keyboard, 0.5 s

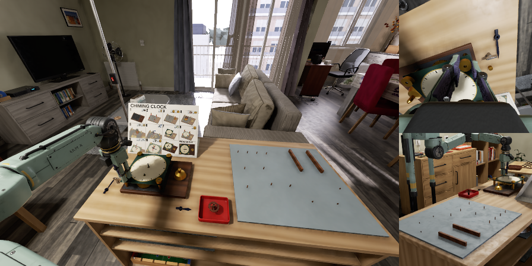R -330 509 431, 0 100 0, -91 0 42, 24. Base. Camera 605, 0 56 83, 100 0 0

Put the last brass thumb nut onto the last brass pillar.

> e56 x9
